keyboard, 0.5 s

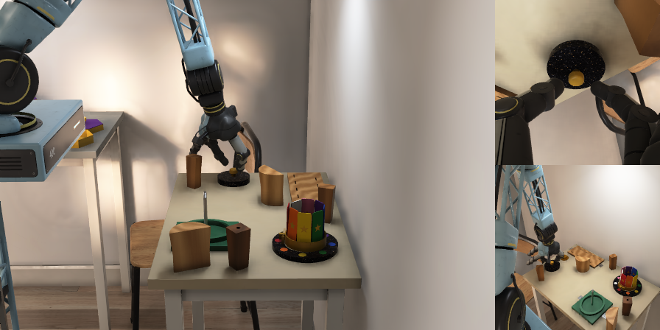R -49 601 1688, 22 93 29, -73 -4 68, 36, tips 0 -31 176, 30 125 156, 0 28 178, -30 125 157. Camera 1462, 0 34 94, 100 1 0

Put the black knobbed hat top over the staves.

> f13 x18 thumb 0 10 -1 index 0 -5 4 middle 0 -13 -2 ring 0 -4 4
